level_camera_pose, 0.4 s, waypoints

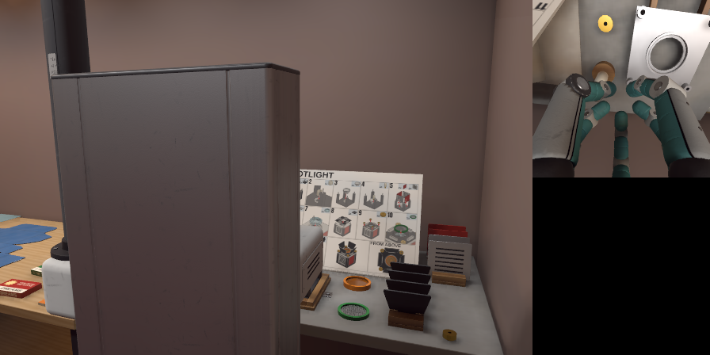R -37 332 1327, 0 100 0, -38 0 92, 31, tips 0 -24 146, 22 -7 146, 14 19 146, -14 19 146, -22 -7 146. Base. Camera 1262, 0 17 99, 100 1 0
R491583582500600500462500592031t500500500i500500500m500500500r500500500l500500500 B500500500

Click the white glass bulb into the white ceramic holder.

R501592581501600500464500593034t500499500i502500501m501501501r499502501l499500501
